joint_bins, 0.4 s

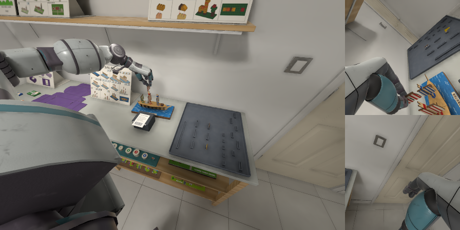R joints 109 56 -51 119 -108 102 -127, 648 -246 496, 0 0 -100, 100 0 0, 119, tips 21 -14 152, 30 130 154, 6 130 155. L joints 98 104 -84 95 131 -46 -77, 544 711 238, 30 9 -95, -69 71 -15, 0, tips 21 -48 153, 25 -66 155, 9 -54 81. Torso joints 475. Base. Head 48 44. Camera 174 61 641, 49 53 -69, 74 -68 0

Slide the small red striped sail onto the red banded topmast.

128 128 128 128 128 128 128 255 128 128 128 128 128 128 128 128 128 128 128 127 126 130 127 125 0 128 128 128 128 128 128 128 128 128 128 128 128 128 128 128
